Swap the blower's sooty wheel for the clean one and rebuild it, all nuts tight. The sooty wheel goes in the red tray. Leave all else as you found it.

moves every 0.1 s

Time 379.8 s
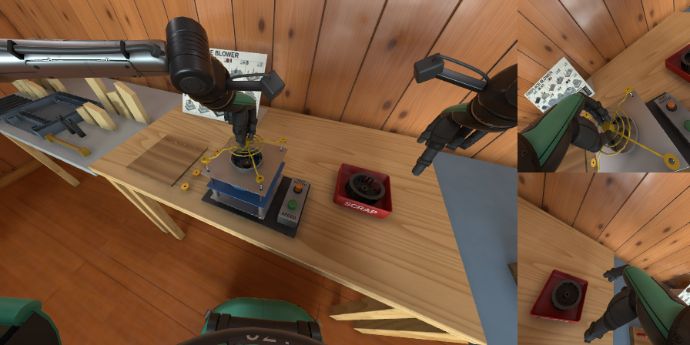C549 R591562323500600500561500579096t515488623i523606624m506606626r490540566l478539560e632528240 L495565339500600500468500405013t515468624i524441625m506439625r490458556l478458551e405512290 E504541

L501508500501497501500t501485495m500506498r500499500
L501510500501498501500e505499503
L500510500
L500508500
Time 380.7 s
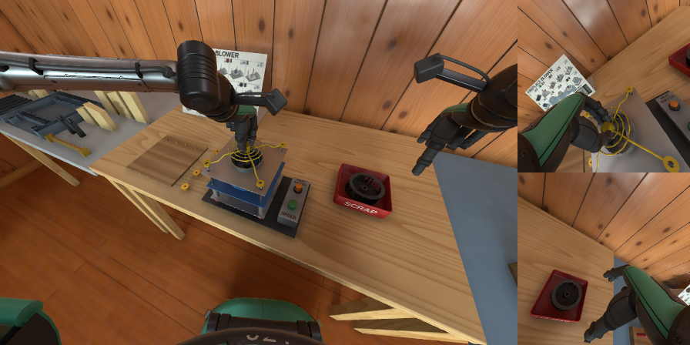C549 R591562323500600500561500579096t515488623i523606624m506606626r490540566l478539560e632528240 L495570339499600502470501405013t514468624i524441625m506439625r490457556l478458551e406513291 E504541

L500495499
L500491500t502487496i499507498m500505498
L500489500t501490497i499506498m500504498
L500490499
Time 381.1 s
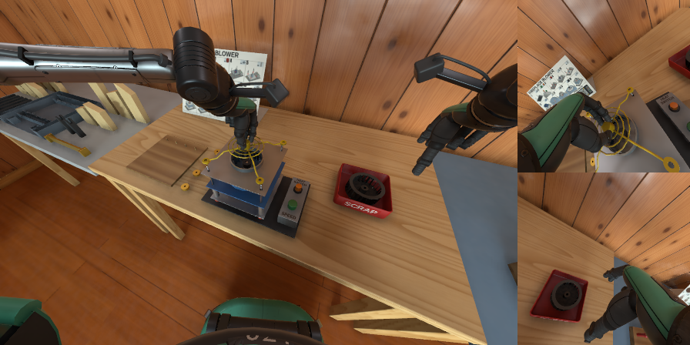C549 R591562323500600500561500579096t515488623i523606624m506606626r490540566l478539560e632528240 L495567339499600501470501405014t514468624i524440625m506439625r490457556l478458551e406512291 E504541

L500492500m500505498
Lt502490497
L500498500
hold
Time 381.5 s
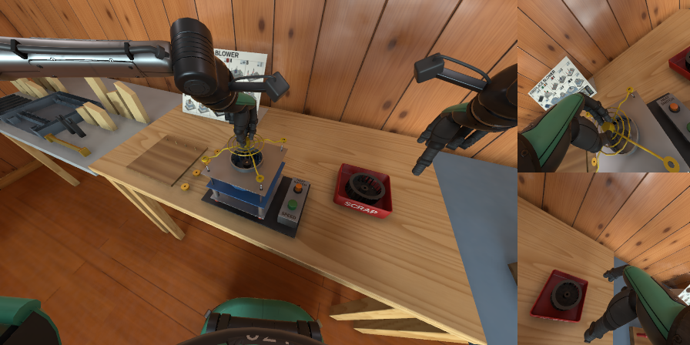C549 R591562323500600500561500579096t515488623i523606624m506606626r490540566l478539560e632528240 L495565339499600501470501405014t515469624i524441625m506439625r490457556l478458551e406511290 E504541

hold
L500504499501498500500
L500509499501497500500
L500511499501498500500
